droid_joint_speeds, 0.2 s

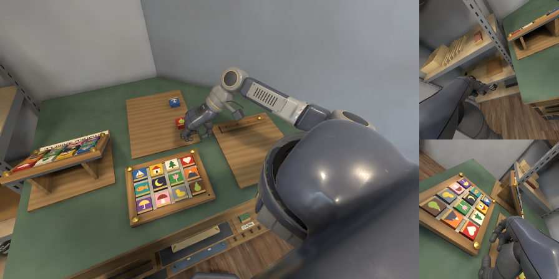R joints 81 71 -86 88 106 -73 -65, 445 -323 77, 5 5 -100, 41 91 7, 15, tips 17 26 108, 17 67 108, 7 44 67, -10 42 59, -22 40 54. L joints 88 62 -54 126 68 -99 19, 373 341 204, 0 0 -100, -100 0 0, 96, tips 15 12 123, 21 -106 124, 4 -106 125, -13 -107 122, -28 -104 102. Torso joints 582. Base. Head -43 49. Camera 90 -53 591, 48 -45 -76, -68 -73 0

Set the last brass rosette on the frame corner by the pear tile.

[0.35, 0.07, 0.17, -0.36, 0.14, -0.27, -0.45, 0.83, 0.002, 0.002, -0.006, 0.000, 0.000, 0.000, 0.000, 0.000, 0.015, 0.000, -0.004, 0.010, 0.000, 0.000, 0.000, 0.00, 0.01, 0.00, 0.00, 0.00, 0.00, 0.00, 0.00, 0.000, 0.000, 0.000, 0.000, 0.000, 0.000, 0.000, 0.000, 0.000, 0.000, 0.000, 0.000, 0.000, 0.000, 0.000, -0.001, 0.000, 0.000, 0.00, 0.00, 0.00]
